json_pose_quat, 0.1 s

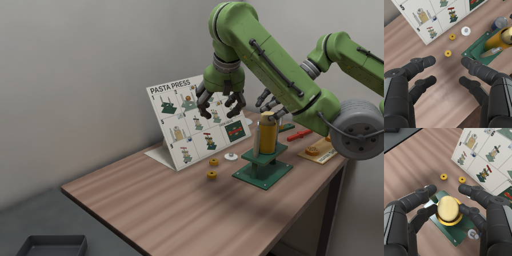R 512 81 214, 49 51 -71, 72 -69 0, 32, tips 19 -24 146, 18 24 146, -18 24 146, -18 -24 147. L 543 270 259, 38 -34 -86, -67 -74 0, 38, tips 18 27 147, 18 -27 146, -18 -27 146, -18 27 146. Base. Camera 80 868 522, 63 -68 -39, -73 -68 0
{"right": {"position": [0.512, 0.081, 0.214], "rotation": [0.150, -0.850, -0.363, -0.350], "gripper": 0.032, "thumb": [0.019, -0.024, 0.146], "index": [0.018, 0.024, 0.146], "middle": [-0.018, 0.024, 0.146], "ring": [-0.018, -0.024, 0.147]}, "left": {"position": [0.543, 0.270, 0.259], "rotation": [0.095, 0.900, -0.346, 0.249], "gripper": 0.038, "thumb": [0.018, 0.027, 0.147], "index": [0.018, -0.027, 0.146], "middle": [-0.018, -0.027, 0.146], "ring": [-0.018, 0.027, 0.146]}, "base": [0.000, 0.000, 0.000]}

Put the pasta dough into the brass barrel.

{"right": {"position": [0.512, 0.081, 0.203], "rotation": [0.150, -0.850, -0.363, -0.351], "gripper": 0.033, "thumb": [0.019, -0.024, 0.147], "middle": [-0.018, 0.018, 0.144], "ring": [-0.018, -0.017, 0.144]}, "left": {"position": [0.543, 0.270, 0.260], "gripper": 0.039, "index": [0.018, -0.027, 0.147], "middle": [-0.018, -0.027, 0.147], "ring": [-0.018, 0.027, 0.147]}}
